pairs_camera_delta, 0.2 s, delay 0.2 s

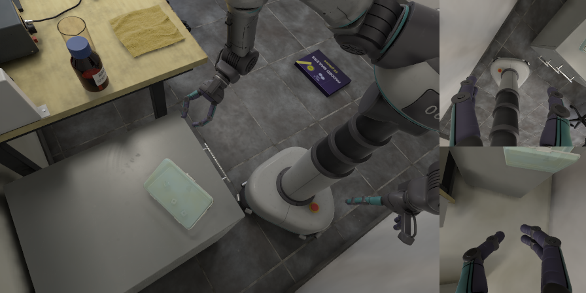R -64 -61 572, -63 77 7, 78 63 0, 19, tips 0 -16 96, 8 15 97, -8 15 97. L 304 130 509, -11 43 90, -91 -41 8, 83, tips 0 50 96, 8 -49 97, -8 -49 97. Camera 1363, 12 -43 -90

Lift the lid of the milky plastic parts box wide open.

R: position x=-6 y=+20 z=+40 grip=+1 thumb thumb_x=+0 thumb_y=+0 thumb_z=+0 index index_x=+0 index_y=+0 index_z=+0 middle middle_x=+0 middle_y=+0 middle_z=+0 | L: position x=-6 y=+19 z=+41
